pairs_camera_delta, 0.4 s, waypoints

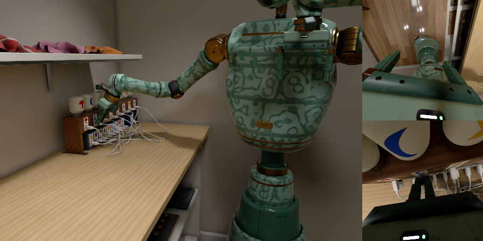R -375 4 1276, -50 81 31, 24 -21 95, 11. L 338 -122 775, 0 97 22, -83 -13 54, 110. Base. Camera 412, 0 -97 -22

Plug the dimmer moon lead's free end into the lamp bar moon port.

R: position x=+1 y=+0 z=+0 grip=+10 | L: position x=+0 y=+0 z=+0 | base forward=+0 left=+0 turn_left=+0.0
